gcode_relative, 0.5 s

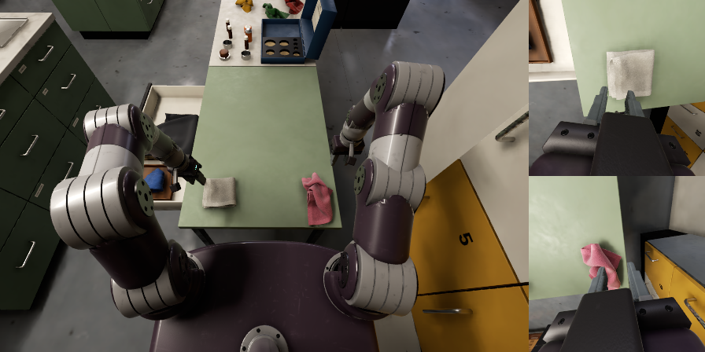R 491 -276 295, 0 0 -100, 3 -100 0, 38. L 435 249 248, 5 -21 -98, -17 -97 19, 34. Base. Head 0 60. Camera 10 0 1024, 50 0 -87, 0 -100 0

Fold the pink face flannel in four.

T1 G91 G1 X0.1 Y0.5 Z0.1
T2 G91 G1 X-5.7 Y-41.1 Z0.1 A2.5 B-0.3 C-8.0 S33.8
